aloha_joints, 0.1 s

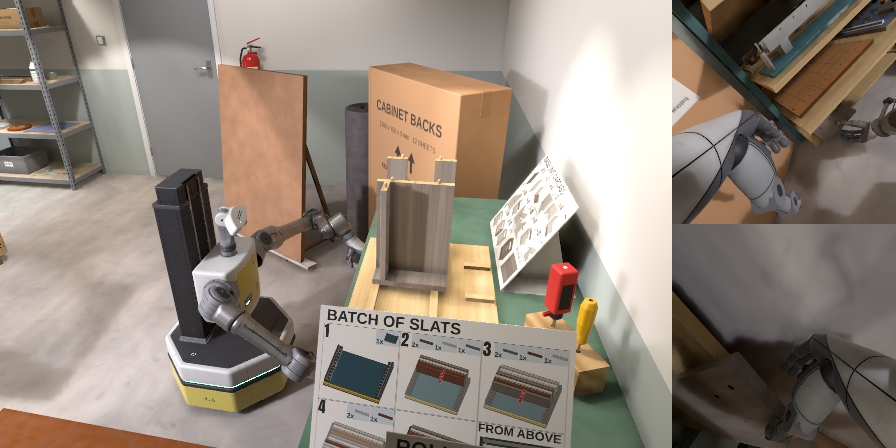R joints 59 21 -104 73 -8 -41 -71, 719 52 -26, 91 41 0, 0 0 -100, 74, tips 11 3 134, 25 94 135, 6 94 135, -11 94 131. L joints 45 75 -26 137 69 -83 52, 549 280 331, 0 0 -100, -97 26 0, 67, tips 12 -9 134, 25 -93 135, 7 -93 136, -12 -93 132. Torso joints 71. Base. Camera 872 -1559 1509, -20 87 -45, 98 21 -3
[0.787, 1.316, -0.450, 2.392, 1.201, -1.450, 0.905, 0.65, 0.012, -0.009, 0.134, 0.025, -0.093, 0.135, 0.007, -0.093, 0.136, -0.012, -0.093, 0.132, 1.036, 0.364, -1.812, 1.281, -0.146, -0.712, -1.238, 0.72, 0.011, 0.003, 0.134, 0.025, 0.094, 0.135, 0.006, 0.094, 0.135, -0.011, 0.094, 0.131, 0.071, 0.000, 0.000, 0.000]

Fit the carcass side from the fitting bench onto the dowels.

[0.788, 1.316, -0.450, 2.391, 1.203, -1.451, 0.905, 0.65, 0.012, -0.008, 0.134, 0.026, -0.092, 0.135, 0.007, -0.093, 0.136, -0.012, -0.093, 0.132, 1.029, 0.364, -1.816, 1.282, -0.153, -0.715, -1.236, 0.57, 0.016, 0.030, 0.132, 0.025, 0.094, 0.135, 0.006, 0.094, 0.136, -0.011, 0.094, 0.131, 0.071, 0.000, 0.000, 0.000]
